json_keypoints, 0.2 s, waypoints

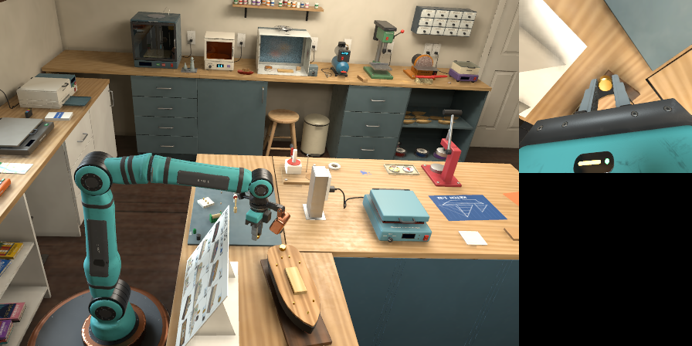R 632 2 132, -1 0 -100, 49 87 0, 25. Base. Camera 537 -1240 1127, 6 86 -51, 100 -4 6
{"arm": {"points": [633.1, 1.1, 251.5, 621.3, -18.1, 131.6, 643.1, 21.2, 131.5]}, "base": [0.0, 0.0, 0.000]}

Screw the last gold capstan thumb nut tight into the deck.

{"arm": {"points": [666.6, -71.2, 256.5, 660.4, -88.3, 136.6, 672.5, -54.6, 136.5]}, "base": [0.0, 0.2, 0.000]}
